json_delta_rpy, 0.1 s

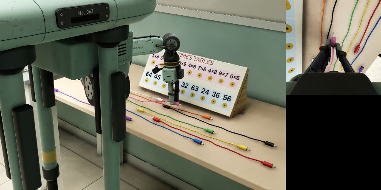R 670 52 66, 3 -10 -99, -97 -25 0, 13. Base. Camera -395 -631 636, 72 57 -40, 63 -77 3

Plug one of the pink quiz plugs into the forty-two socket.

{"arm": {"position": {"x": 3.2, "y": 6.1, "z": 8.0}, "rotation": {"roll": 1.7, "pitch": 0.8, "yaw": 5.7}, "grip": 0.00}}
